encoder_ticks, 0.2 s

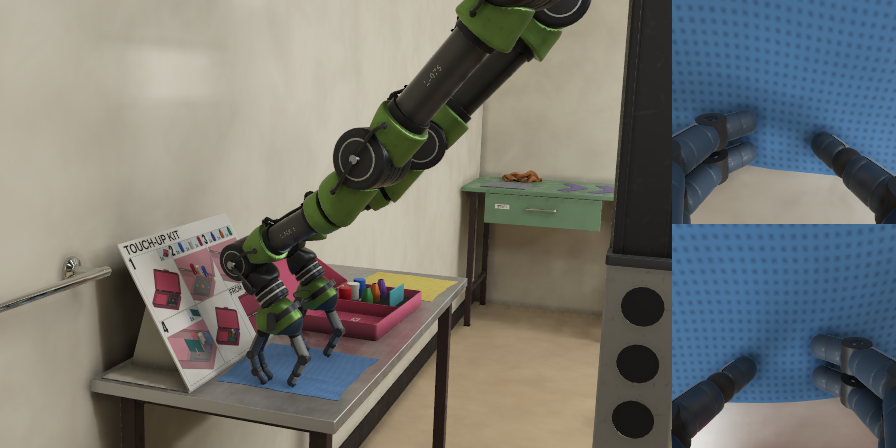R joints -15 35 23 9 -97 13, 513 -90 867, 0 -1 -100, 100 0 0, 35, tips 0 -27 145, 12 25 146, -12 26 146. L joints -14 34 25 9 -98 12, 513 95 867, 0 0 -100, -100 0 0, 35, tips 0 27 146, 12 -26 146, -12 -25 146. Torso joints 845. Base. Camera -100 1437 1418, 35 -92 -17, -93 -35 2
1880,2448,2314,2153,940,2194,35,0,-27,145,12,25,146,-12,26,146,1888,2437,2335,2151,929,2186,35,0,27,146,12,-26,146,-12,-25,146,845,0,0,2048

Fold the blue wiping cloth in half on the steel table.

1880,2455,2297,2153,947,2192,32,0,-24,146,12,23,147,-12,23,147,1888,2444,2317,2151,937,2185,30,0,22,146,12,-23,147,-12,-22,147,844,0,0,2048
